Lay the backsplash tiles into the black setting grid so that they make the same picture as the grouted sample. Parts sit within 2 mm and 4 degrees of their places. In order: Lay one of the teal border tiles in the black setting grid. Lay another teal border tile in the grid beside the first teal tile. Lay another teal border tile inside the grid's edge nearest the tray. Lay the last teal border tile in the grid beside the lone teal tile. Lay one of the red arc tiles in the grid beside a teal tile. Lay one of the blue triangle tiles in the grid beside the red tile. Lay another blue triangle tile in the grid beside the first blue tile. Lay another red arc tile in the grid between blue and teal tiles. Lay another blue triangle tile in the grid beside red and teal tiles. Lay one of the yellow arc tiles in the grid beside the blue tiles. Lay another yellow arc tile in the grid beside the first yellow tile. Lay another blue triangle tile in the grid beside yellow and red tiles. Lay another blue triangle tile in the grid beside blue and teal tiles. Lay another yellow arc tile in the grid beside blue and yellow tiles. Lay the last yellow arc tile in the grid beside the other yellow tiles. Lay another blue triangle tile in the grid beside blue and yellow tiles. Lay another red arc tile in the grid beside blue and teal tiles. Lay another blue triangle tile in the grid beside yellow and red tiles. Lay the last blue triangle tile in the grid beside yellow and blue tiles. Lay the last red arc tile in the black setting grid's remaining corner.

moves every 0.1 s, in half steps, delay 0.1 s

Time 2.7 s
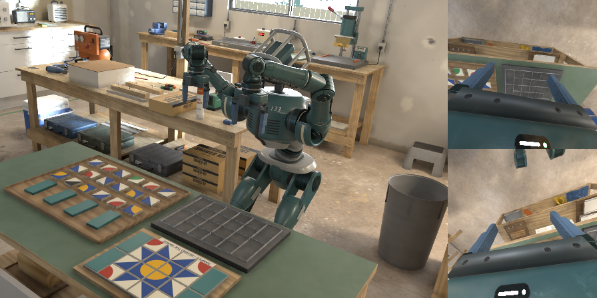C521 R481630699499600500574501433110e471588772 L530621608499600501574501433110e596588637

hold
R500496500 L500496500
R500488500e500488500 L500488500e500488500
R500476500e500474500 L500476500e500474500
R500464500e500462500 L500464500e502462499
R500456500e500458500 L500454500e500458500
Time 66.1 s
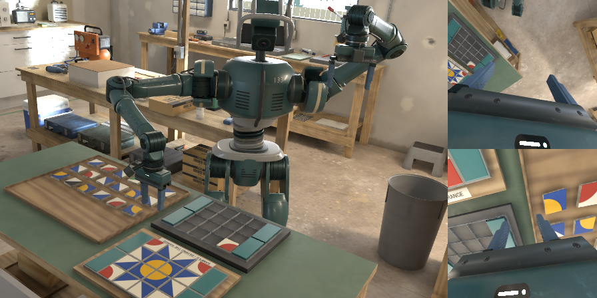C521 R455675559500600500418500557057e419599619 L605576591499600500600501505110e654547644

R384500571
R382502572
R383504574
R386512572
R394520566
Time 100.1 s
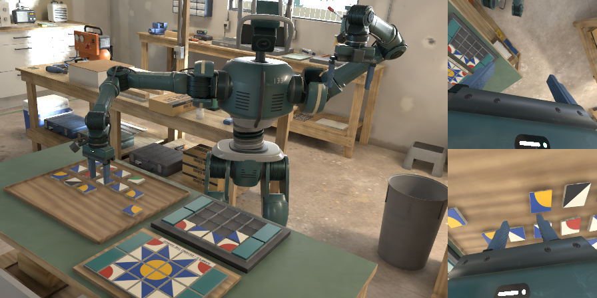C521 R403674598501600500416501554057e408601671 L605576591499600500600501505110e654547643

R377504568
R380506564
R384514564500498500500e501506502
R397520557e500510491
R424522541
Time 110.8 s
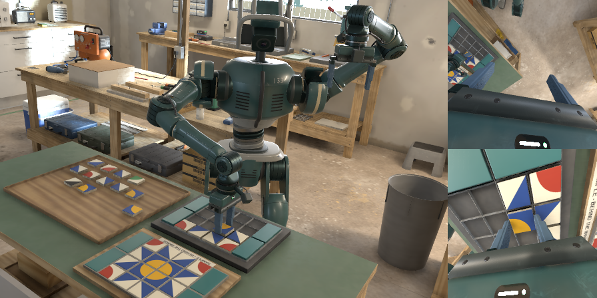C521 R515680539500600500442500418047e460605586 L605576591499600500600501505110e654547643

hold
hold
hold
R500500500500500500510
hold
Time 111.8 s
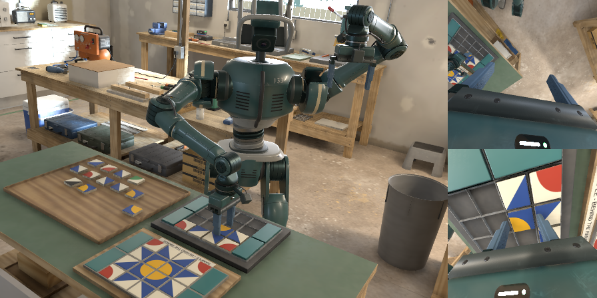C521 R514680540501600500442500418057e459605587 L605576591499600500600501505110e654547643

R441472521500526500500
R411474532502544499500
R390482541502560499500
R381492543503570501500
R381498543501574502500
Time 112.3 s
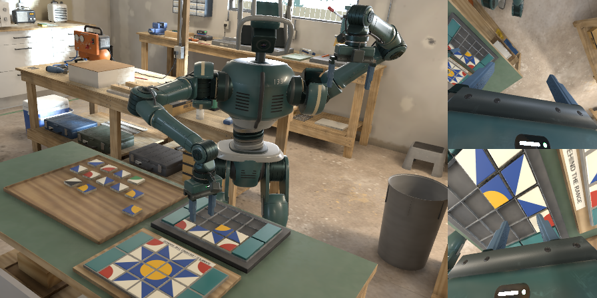C521 R495675547501600500417501444057e443600594 L605576591499600500600501505110e653548643

R381500543501574502500
R381500543500572500500
R378502542502574499500e431494585
R378504542502574499500e441492582
R382510542501572502500
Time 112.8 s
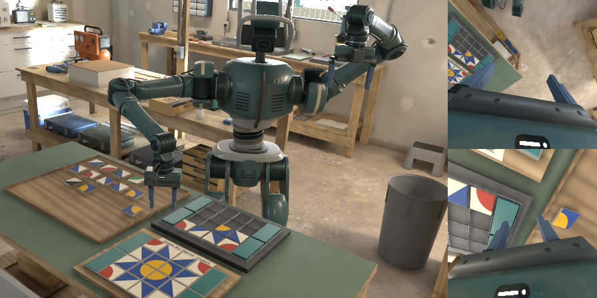C521 R463675558501600500400501507057e422599614 L605576591499600500600501505110e653548643

R391518542501568502500
R412520534501556502500
R441518521500534500500
R469512509500514500500
R488506504501504502500
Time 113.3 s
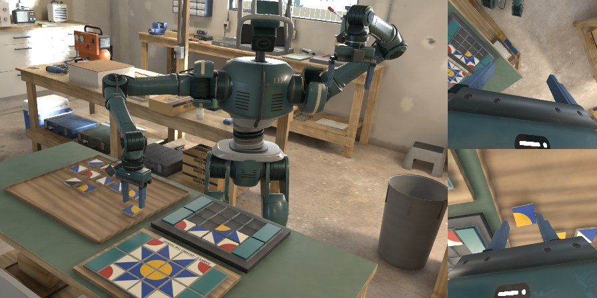C521 R441679566501600499414501552057e412600631 L605576591499600500600501505110e654547643

hold
R502500499
hold
hold
R500514500
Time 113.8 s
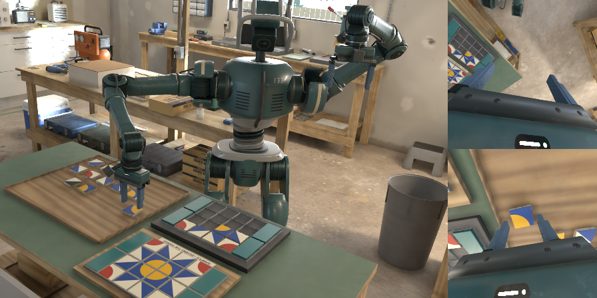C521 R440679566500600500415500552057e412600632 L605576591499600500600501505110e654547643

R500528500
R500528500
R500518500
R500508500
hold
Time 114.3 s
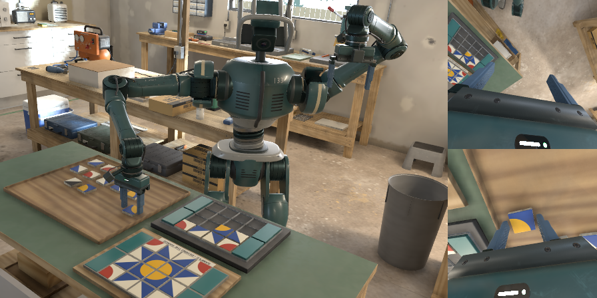C521 R440684566500600500415500552057e413601630 L605576591499600500600501505110e654547643

hold
R500500500499500498487
hold
hold
hold
hold
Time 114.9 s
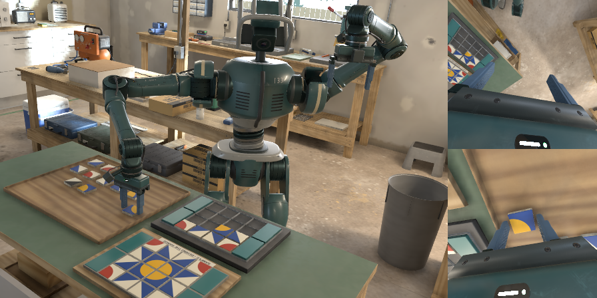C521 R440684566501600499415501552057e413601631 L605576591499600500600501505110e654547643

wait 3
R500500500500500500495
hold
hold
R504486498
R513468495
R541452488
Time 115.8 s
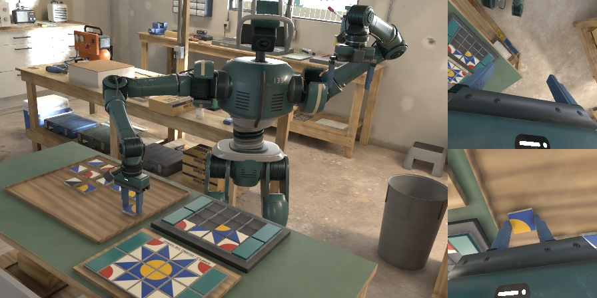C521 R441683566501600499415501552047e413601631 L605576591500600500600501505110e654547643

R572448479
R603458468503502501500
R618476462503504501500e543490417
R627490462500504500500e555492411
R625498463e562496414
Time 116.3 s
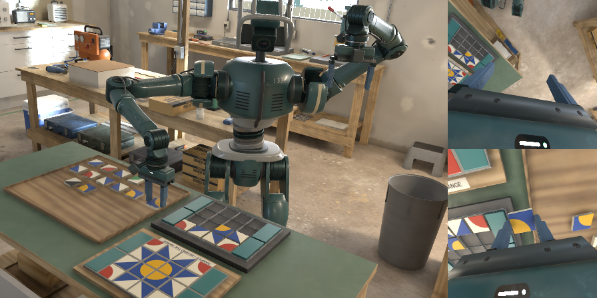C521 R464673559500600500416500554047e418599619 L605576591500600500600500505110e654547643

R625502463499504498500e572502416
R627506462499504498500
R620514463500504500500
R607522468500504500500
R576522477
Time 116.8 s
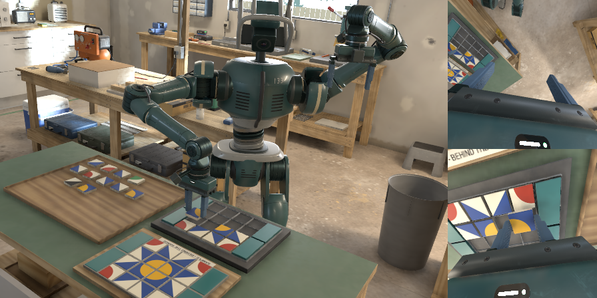C521 R495675550500600501417499556047e438600598 L605576591500600500600500505110e653547643

R545516486
R519508493
hold
hold
R498500501
R498500501
